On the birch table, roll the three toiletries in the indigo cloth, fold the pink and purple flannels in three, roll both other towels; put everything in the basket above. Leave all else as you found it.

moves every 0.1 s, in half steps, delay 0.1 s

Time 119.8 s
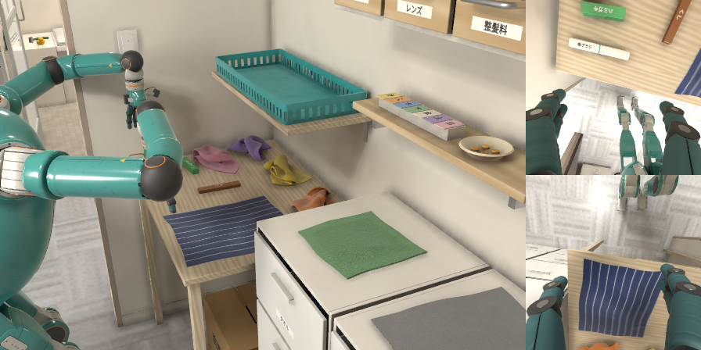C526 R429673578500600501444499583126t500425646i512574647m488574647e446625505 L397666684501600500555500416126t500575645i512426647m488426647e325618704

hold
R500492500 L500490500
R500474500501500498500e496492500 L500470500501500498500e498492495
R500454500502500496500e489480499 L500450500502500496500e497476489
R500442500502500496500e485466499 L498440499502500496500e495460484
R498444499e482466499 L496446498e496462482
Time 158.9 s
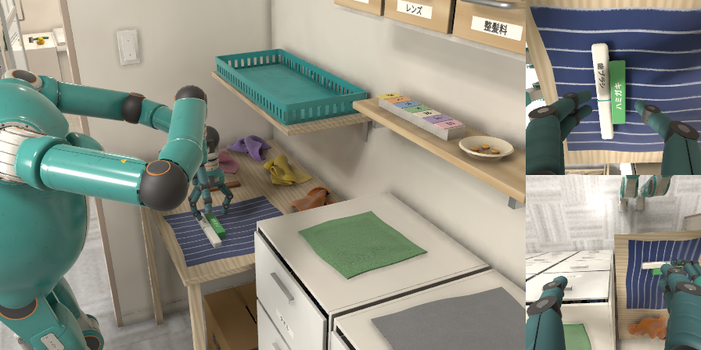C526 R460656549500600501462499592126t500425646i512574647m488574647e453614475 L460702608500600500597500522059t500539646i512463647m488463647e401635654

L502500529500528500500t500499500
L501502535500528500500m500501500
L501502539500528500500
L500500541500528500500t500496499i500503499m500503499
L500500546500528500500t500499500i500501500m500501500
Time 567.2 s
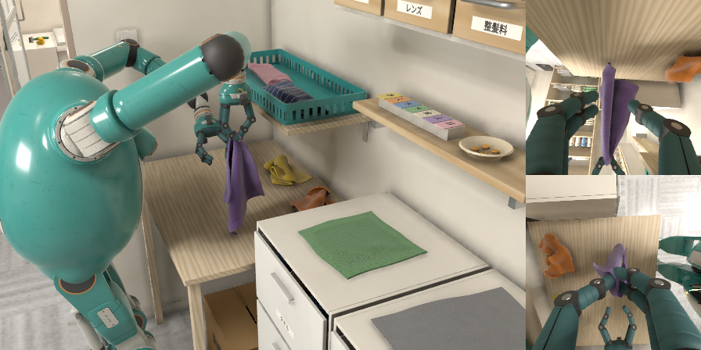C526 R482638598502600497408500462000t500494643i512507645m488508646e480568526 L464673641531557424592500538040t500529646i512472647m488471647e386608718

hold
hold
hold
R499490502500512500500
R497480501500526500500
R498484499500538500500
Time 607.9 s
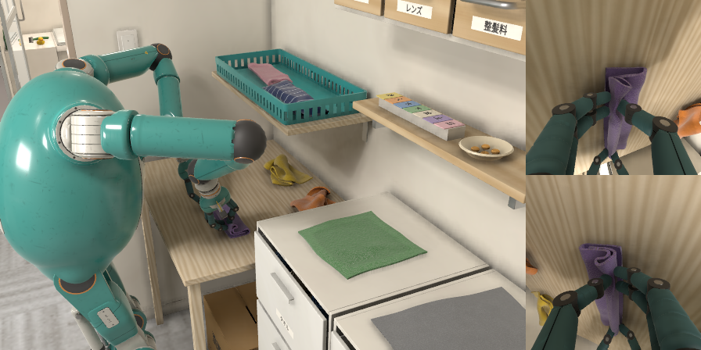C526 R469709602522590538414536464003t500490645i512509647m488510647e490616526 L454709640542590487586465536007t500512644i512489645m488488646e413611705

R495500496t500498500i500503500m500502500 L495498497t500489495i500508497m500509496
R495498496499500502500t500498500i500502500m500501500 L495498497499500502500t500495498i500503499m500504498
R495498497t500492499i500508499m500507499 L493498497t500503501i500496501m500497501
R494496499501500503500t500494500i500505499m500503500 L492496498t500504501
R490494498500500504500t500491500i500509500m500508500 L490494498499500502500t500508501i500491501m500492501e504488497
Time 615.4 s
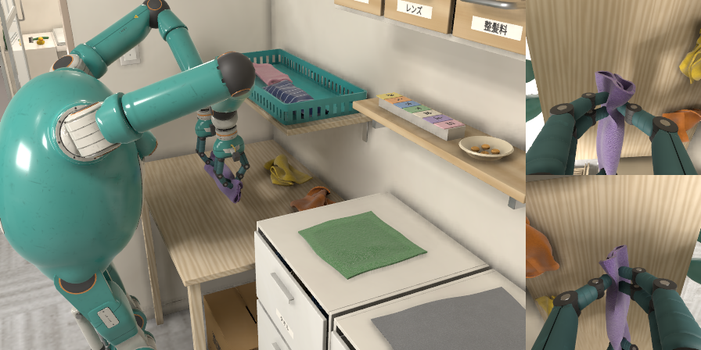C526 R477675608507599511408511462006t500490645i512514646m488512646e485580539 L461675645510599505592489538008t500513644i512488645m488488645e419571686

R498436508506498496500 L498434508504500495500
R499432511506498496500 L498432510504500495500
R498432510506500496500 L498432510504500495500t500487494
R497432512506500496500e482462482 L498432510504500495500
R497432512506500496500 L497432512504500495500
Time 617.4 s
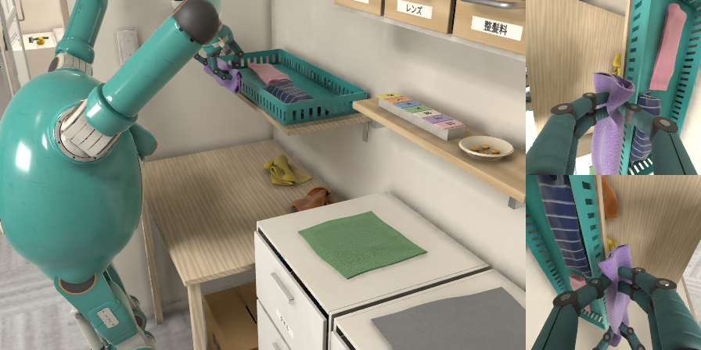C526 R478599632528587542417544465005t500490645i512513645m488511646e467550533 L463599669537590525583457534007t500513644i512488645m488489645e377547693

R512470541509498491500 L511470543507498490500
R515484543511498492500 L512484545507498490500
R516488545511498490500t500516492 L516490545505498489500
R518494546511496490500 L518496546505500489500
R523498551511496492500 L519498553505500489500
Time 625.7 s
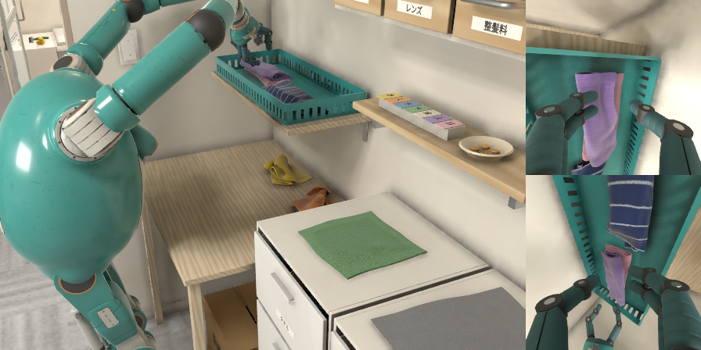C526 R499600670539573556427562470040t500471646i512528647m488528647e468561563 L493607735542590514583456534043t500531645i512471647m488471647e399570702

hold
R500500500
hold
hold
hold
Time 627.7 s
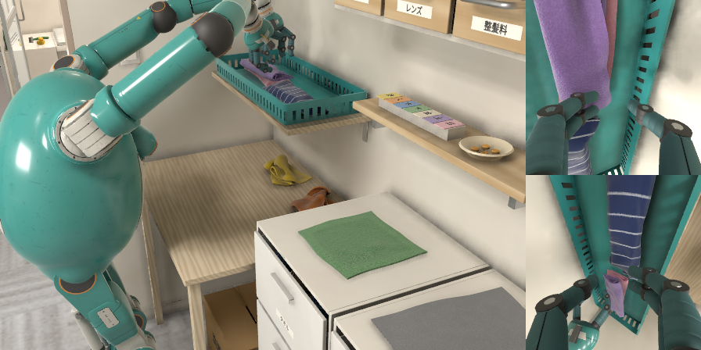C526 R508599648538576553425559469040t500471646i512528647m488528647e474560543 L518611698538592506586463535040t500529645i512472647m488472647e425574681

L500522496
L496522498
L496520498
L493514497e486490511
L487506494
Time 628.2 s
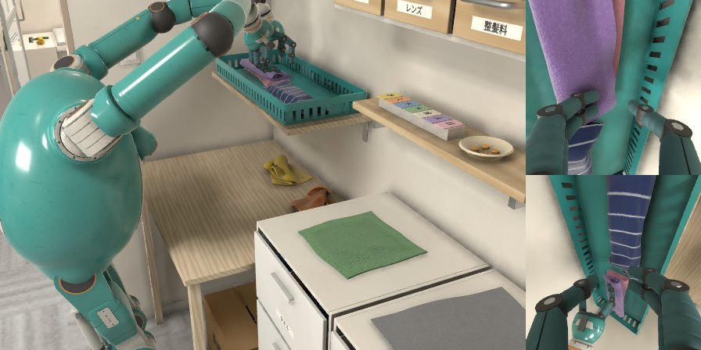C526 R508599648538576553425559469040t500471646i512528647m488528647e474560543 L518616697538592506586463535040t500529645i512472647m488472647e422573684

L479502492
L477502489
L477504492
L477506492
L480506491
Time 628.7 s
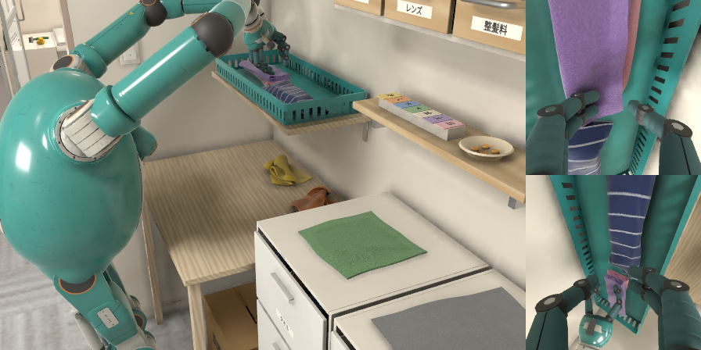C526 R508599648538576553425559469040t500471646i512528647m488528647e474560543 L512617694538592506586463535040t500529645i512472647m488472647e415569690

L482506491
L486508496
L492508498
L498496499i500499500
L500484500
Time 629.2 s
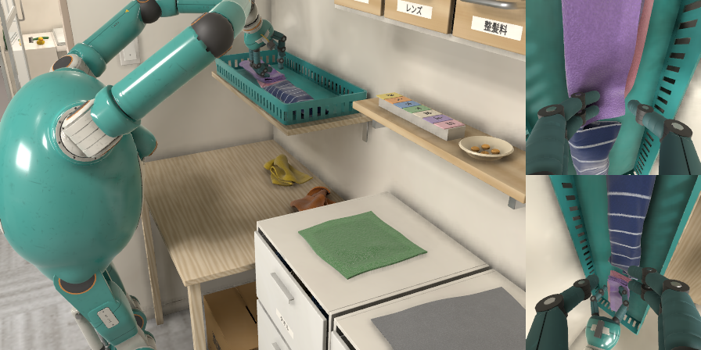C526 R508599648538576553425559469040t500471646i512528647m488528647e474560543 L509618693538592506586463536039t500529645i512473646m488472646e412568692

L500470500i500498500
L498464499
L500468500
L500478500
L501488498
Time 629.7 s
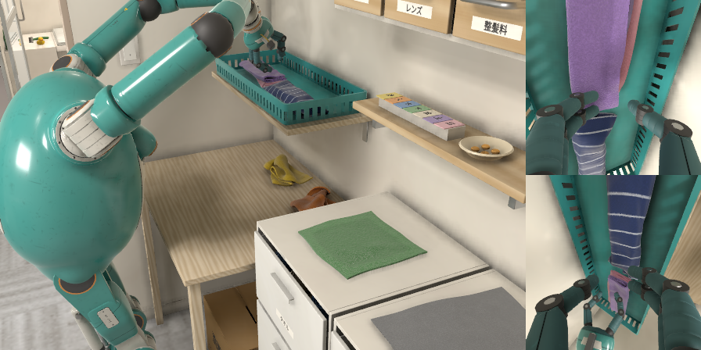C526 R508599648538576553425559469040t500471646i512528647m488528647e474560543 L508610693538592506586463535040t500529645i512471646m488472647e412566690

L501496498i500501500
hold
hold
R484496483497500505500 L488482497502498496500
R465494466495500511500 L476462491503496495500
R452490453495498511500 L462454486503494495500
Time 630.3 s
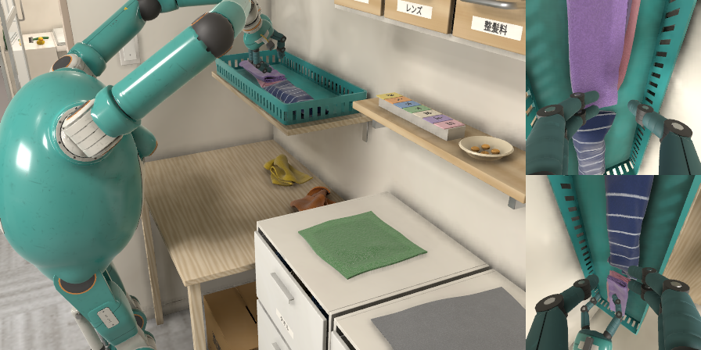C526 R507599647537577552424557469040t500471646i512528647m488528647e474560542 L508609693538592507585462536040t500529645i512472646m488472647e411564690

R449494445495498511500e492484452 L453462482503494495500
R455500450497500512500e491486454 L449478482501494498500
R462502460499500511500 L445492481499494502500
R468504465499498511500 L440502476500494504500
R470504466498498508500 L437502474501494503500
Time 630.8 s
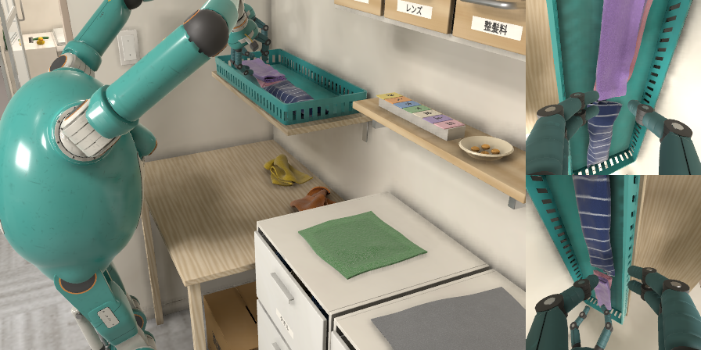C526 R493598632528582550419548467040t500471646i512528647m488528647e472557528 L493601688541591510582459541040t500529645i512472646m488472647e395556694

R468504465498498508500 L431500472499494502500e444480511
R467506467500498509500 L427500472498494504500
R473508469500498509500 L427500472498494504500
R476510471498500508500 L431504472498492504500
R480510473498500508500 L439504475498492504500
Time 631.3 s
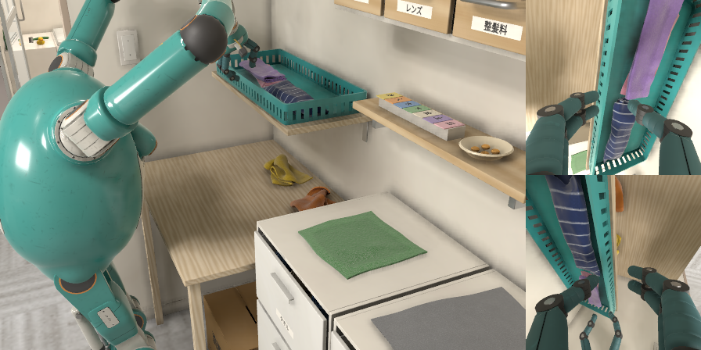C526 R485600623520584550416541465040t500471646i512528647m488528647e472558519 L474601680538592513580460546040t500529645i512472646m488472647e380552698

R482510474500498509500e496502476 L444504478500494504500
R485510475500498509500 L453504482500494504500
R489512477498498508500 L465506486498494504500
R491516478500498509500 L474510490498494504500e485496499
R493522477502498510500 L479520492498492504500i500499500e491498500
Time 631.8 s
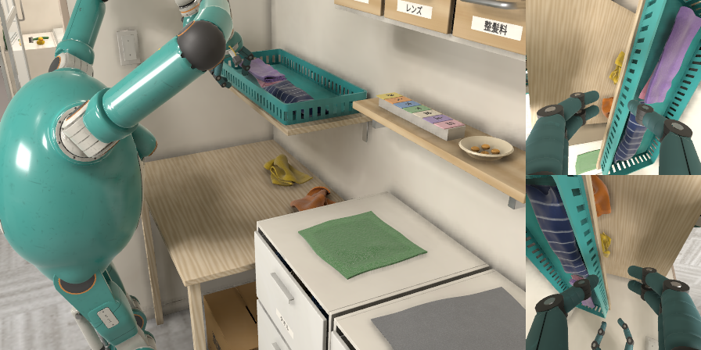C526 R480603616513586550413534464040t500471646i512528647m488528647e472560512 L460602675535593514577463551040t500529645i512472646m488472647e373552699

R496528476502498510500 L481536493496492503500e494504504
R497534479502498510500t500499500i500501500m500501500 L483548494496492503500
R497544479502498510500 L484560497498492504500
R497544479503500508500 L485568495499492502500t500501500m500499500
R497550479503500508500e501522474 L486576496497492501500
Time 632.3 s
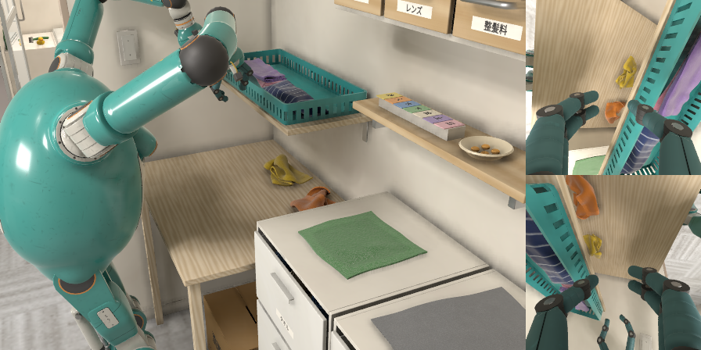C526 R479613610504585552411527463042t500470646i512529647m488529647e473567504 L455615673531594515574466558040t500529645i512472646m488472647e372555701

R499552479502498510500t500499500i500501500e502522477 L488578497496494503500
R500552482502498510500e503522479 L490580498496494503500
R502556487502498510500m500501500 L492582498498492504500
R502548492503498508500 L494574499499492502500
R501546494502498510500 L497570501497492501500
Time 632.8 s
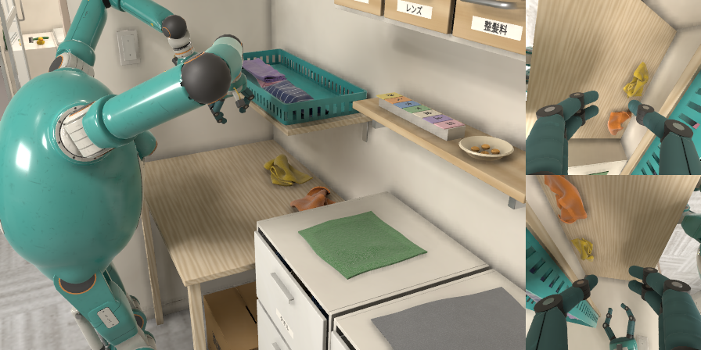C526 R479627605496584554409520463043t500469646i512530647m488529647e475573499 L453637672528595515571469564041t500530645i512471646m488471647e378559703

R499546497504498511500 L500566504496492498500
R500546500508500511500i500501500 L504564506500492496500i500499500m500499500
R500546500509500509500 L509564509500492496500
R500546500508498511500 L515562510498492495500e530534512
R498546504508498511500 L520562514499492493500
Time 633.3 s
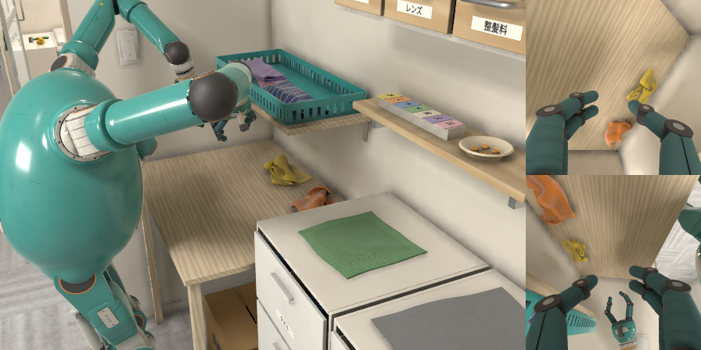C526 R478640605488580559408514463044t500469646i512530647m488530647e477582497 L454655674529594516565468569042t500530645i512471646m488471647e386566706

R499546506508498511500t500499500m500501500 L524562516499492493500t500501500
R500546504508498511500e509528500 L525560516498492495500
R500542504509500509500 L528556516498492495500
R498538504509500509500 L527552517501492494500
R497538505508498511500 L529548518499490493500i500499500m500499500
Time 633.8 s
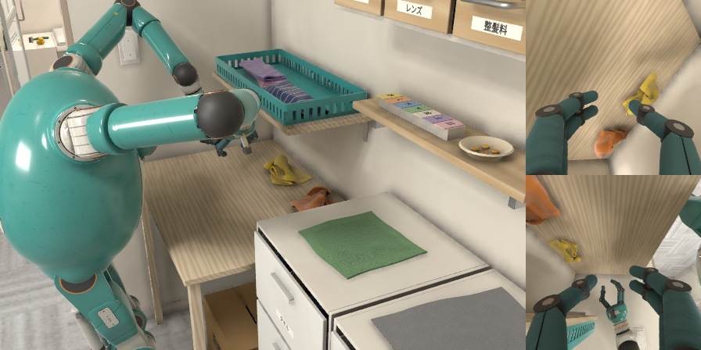C526 R478652607480573565408508462045t500468646i512530647m488530647e480591497 L461672678533593517557466575043t500531645i512471646m488471647e395575707

R497536507509498509500 L536542522500490491500e529530500
R498534510509500509500t500501500i500499500m500499500 L542542524500490491500e529530498
R498534510509500509500 L549542528498490490500e529534498
R497532512510500507500 L556538531499490488500t500501500i500499500m500499500e529534496
R496532514508500506500t500501500i500499500m500499500 L554536530498490490500
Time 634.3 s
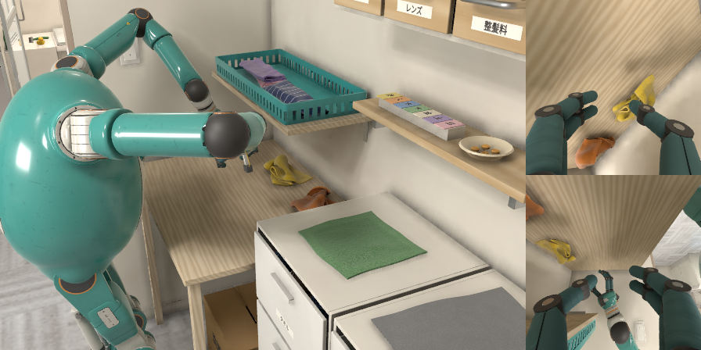C526 R477661609473565571408503462044t500469646i512530647m488530647e482602497 L473684685539590520547462580044t500531645i512470646m488470647e404584706

R496524514508500506500m500499500 L552528527498490490500
R496520509509500509500t500505499i500496499m500496499 L536524522500490491500
R499512506510500507500t500501500i500499500m500499500 L524514514500492491500
R499506502 L513506506499496493500
R500502500502500501500t500499500
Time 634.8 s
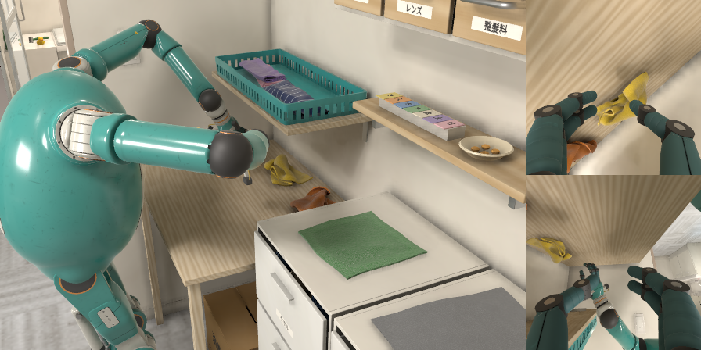C526 R476667612469558576408500462039t500472645i512528646m488528647e483610497 L484690691544587522537460584045t500531645i512469646m488469647e408591706

hold
hold
L503502504506510501500t500501500i500499500m500499500
L506504510513518502500
L510506516514522502500e508496493
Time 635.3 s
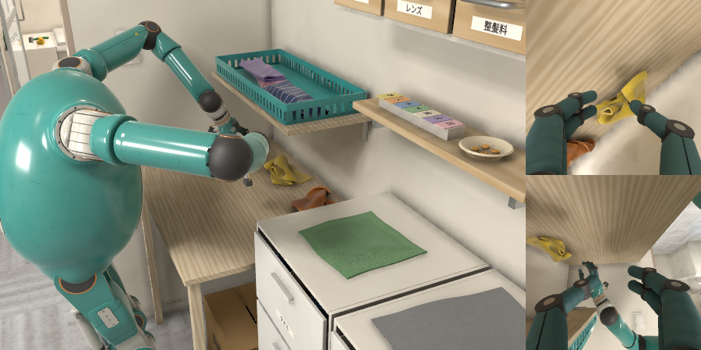C526 R476667612469557576408500462040t500471645i512528647m488528647e482610497 L484691692546586522540457581046t500532645i512469646m488469647e408592706

L514508522514524502500t500501500i500499500m500499500e510496494
L519508529515524501500
L519514531514524502500t500502500i500499500m500499500
L523512531514524502500e504514500
L524516529514522502500i500499500m500499500e504524502
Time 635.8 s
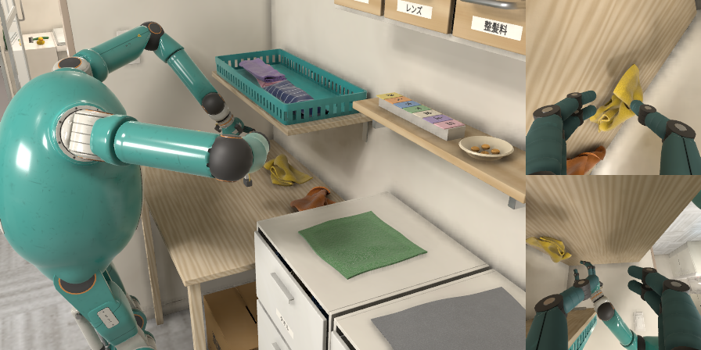C526 R476667612469557576408500462040t500471645i512528647m488528647e483610497 L489693699549584524558448563048t500533645i512468646m488468647e410593705

L524516529515522501500
L523516526513522500500e504522500
L524520520510520502500e507526499
L525522518510518502500
L526528519510516502500
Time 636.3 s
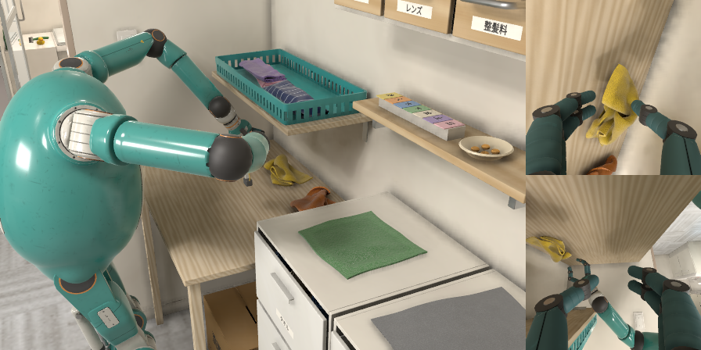C526 R476667612469557576408500462040t500471645i512528647m488528647e482610497 L496698705553582523570443543049t500534645i512467646m488467647e412600704

L528530520510514502500
L527530517510514502500
L522528515510516502500e513534491
L515524510508516502500e507530494
L512518508508514502500t500498500i500502500m500502500e508518493
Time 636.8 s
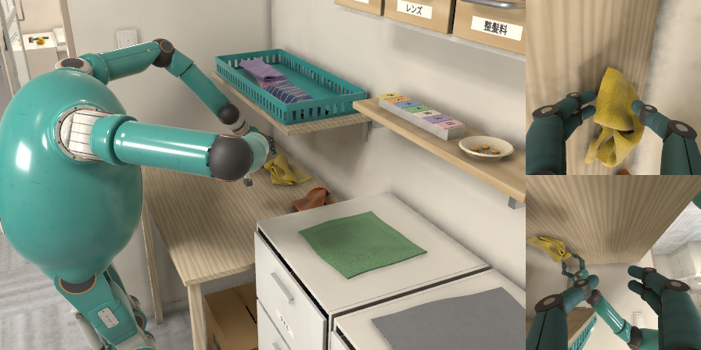C526 R476667612469557576408500462040t500471645i512528647m488528647e482610497 L503706710554581523577442527049t500534645i512467646m488467647e417608701

L507510503t500496500i500503500m500503500
L502506501502502501500t500498500
L502504501t500499500
Lt500494499i500505499m500505499
L500504500t500496500i500505500m500505500
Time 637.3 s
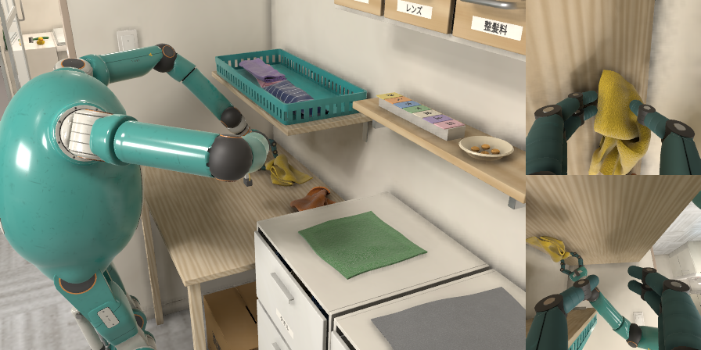C526 R476667612469557576408500462040t500471645i512528647m488528647e483610497 L504709711554581523578441521044t500531645i512470646m488470647e419609700

L500502500
L500504500t500497501i500504501m500504501
Lt500497500i500504500m500504500
Lt500496500i500505500m500505500
L500500500t500496500
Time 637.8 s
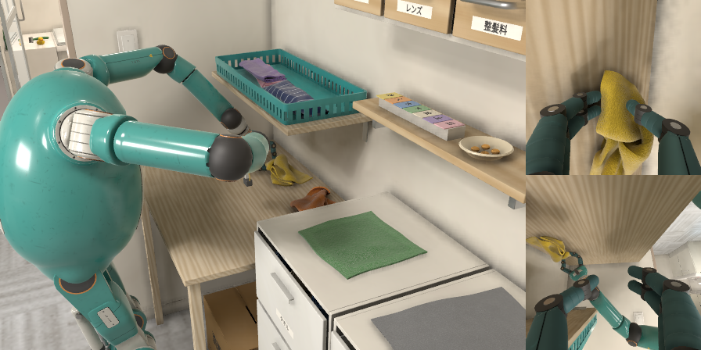C526 R476667612469557576408500462040t500471645i512528647m488528647e483610497 L504709711554581523578441521032t500526645i512476647m488476647e419610700

L500502500t500497499i500503499m500503499
Lt500491497i500507498m500507498
Lt500485495i500512496m500512496
hold
Lt500490497i500509498m500509498
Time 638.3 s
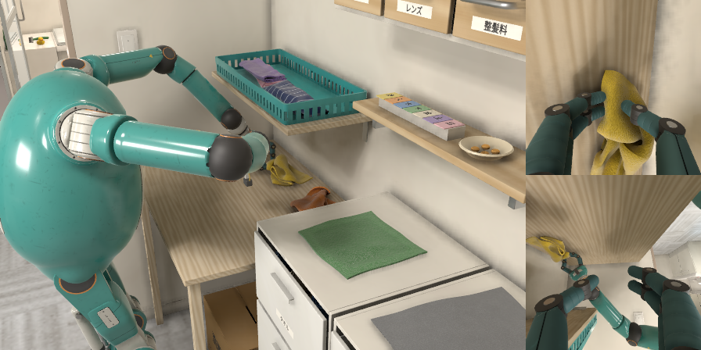C526 R476667612469557576408500462040t500471645i512528647m488528647e482610497 L504710711554581523578441521016t500517643i512484645m488484645e419610700

Lt500492498i500507499m500507499
hold
L500502500t500492498i500508498m500507498
Lt500491497i500509497m500508497
hold
Lt500490496i500509497m500508497
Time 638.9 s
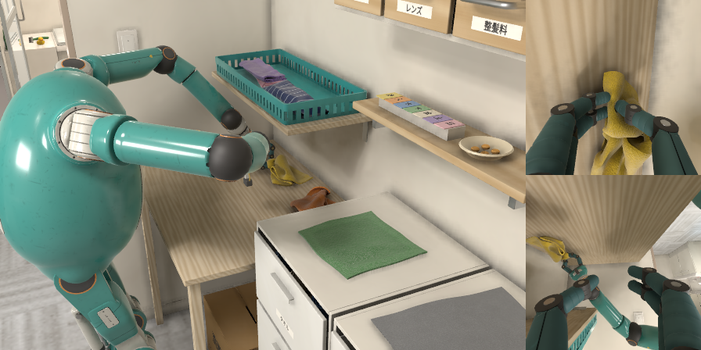C526 R476667612469557576408500462040t500471645i512528647m488528647e482610497 L504710711554581523578441521005t500511643i512489645m488489645e419611699

hold
L500502500m500509497
Li500509497
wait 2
L493490497499498502500t500490496i500509497e492492507
L482478491496498505500e483482516
L472464484496498505500
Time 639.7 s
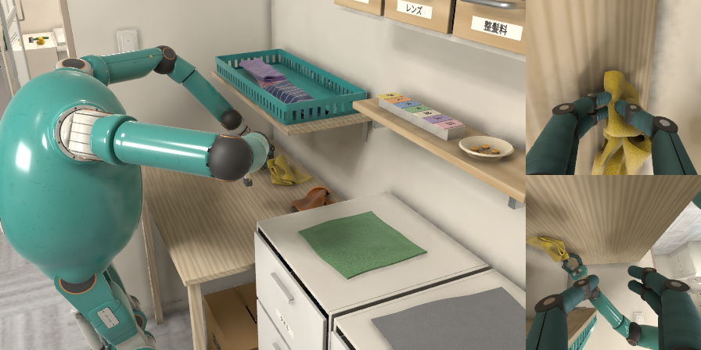C526 R476667612469557576408500462040t500471645i512528647m488528647e483610497 L503709710553582523579442522004t500511643i512490645m488490645e417609701

L464456478497498505500t500489496i500509497m500509497
L461450475496498505500
L459450474495498506500m500510496
L457452473496498509500t500489495i500509496m500511495
L458454471496498509500i500510496
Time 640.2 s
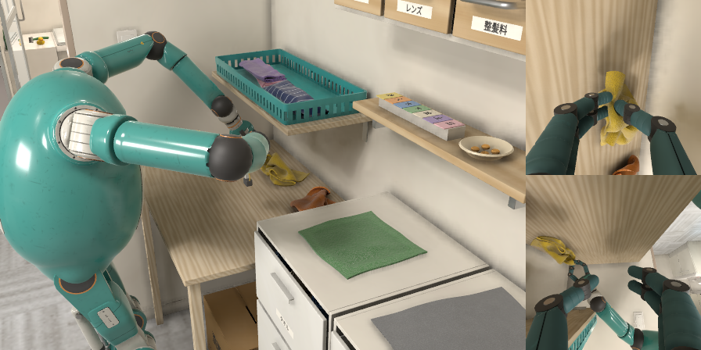C526 R476667612469557576408500462040t500471645i512528647m488528647e482610497 L494697705549584521581447525003t500510643i512491645m488489646e410599706

L455456468495498511500e476450504
L455454465495498511500e477450502
L453452464495498511500e472452502
L453454464495498511500e470458503
L456450462493498510500e471458500
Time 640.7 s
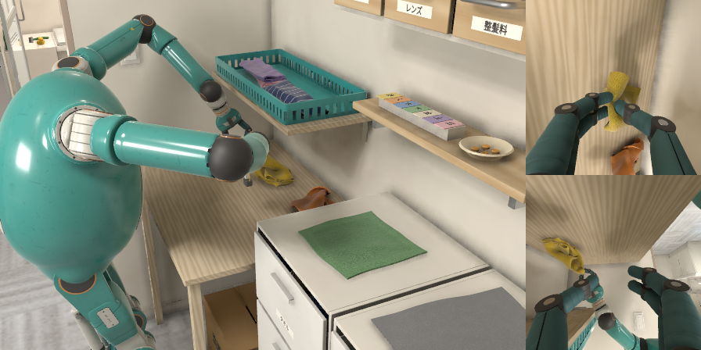C526 R476667612469557576408500462040t500471645i512528647m488528647e482610497 L479683695540590517585456529002t500509643i512491645m488489646e401583708

L456452462495498511500
L462452464495498511500
L466452464495500511500
L471450464493500510500
L473448463493498510500
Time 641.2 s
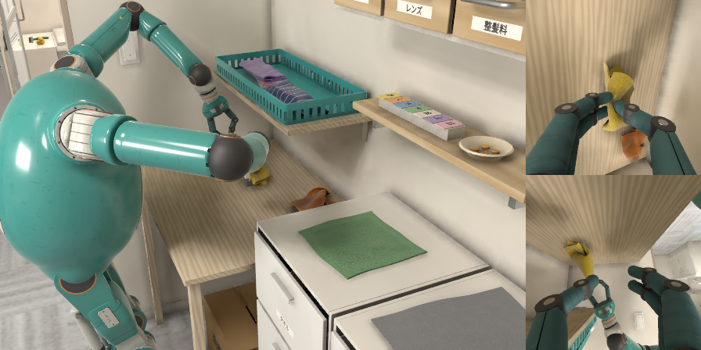C526 R476667612469557576408500462040t500471645i512528647m488528647e482610497 L468670684531594513588466532002t500509643i512491645m488489646e394574707

L476446462492498512500
L479446461492500512500e487470490
L480446462492500512500e487470490
L481446460490498511500e489474490
L485448462490498511500
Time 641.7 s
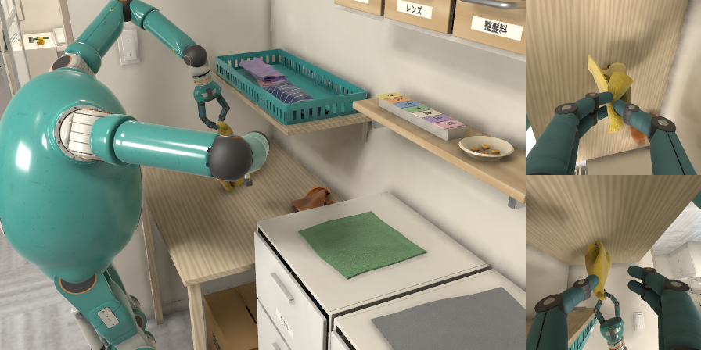C526 R476667612469557576408500462040t500471645i512528647m488528647e483610497 L461655674522597506591478536002t500509643i512491645m488489646e390566705

L488452465492498512500
L491454467493500510500m500512495
L495462469493500510500
L498466471493500510500
L501468470492500507500
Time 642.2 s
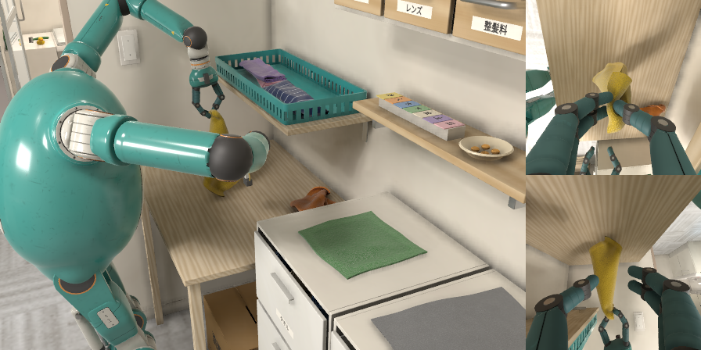C526 R476667612469557576408500462040t500471645i512528647m488528647e483610497 L458643664512599500592489538001t500508643i512491645m488488646e391562702

L501470470494500504500
L501472470494500504500
L504474473495500506500
L504478478495500506500
L503484484493500506500
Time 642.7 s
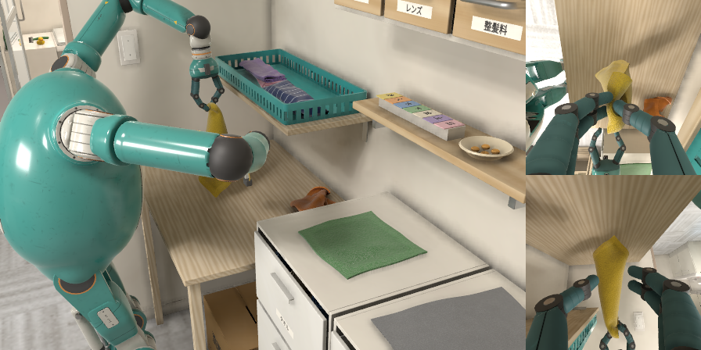C526 R476667612469557576408500462040t500471645i512528647m488528647e483610497 L459635656506600494592496538001t500508642i512491645m488488646e394560699

L503490488494500504500
L501496494
hold
hold
hold
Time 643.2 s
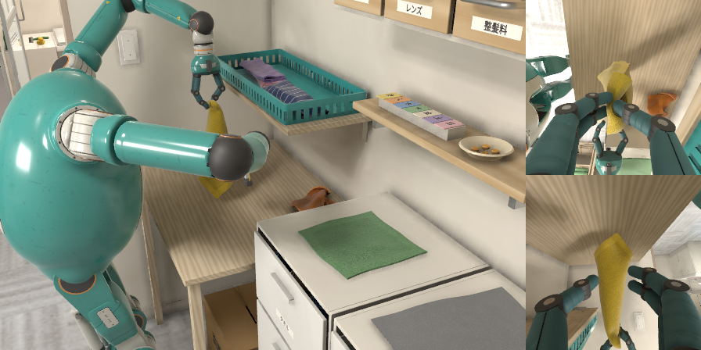C526 R476667612469557576408500462040t500471645i512528647m488528647e483610497 L459633654504599491592500538001t500508642i512491645m488488646e395560698

hold
hold
hold
hold
hold
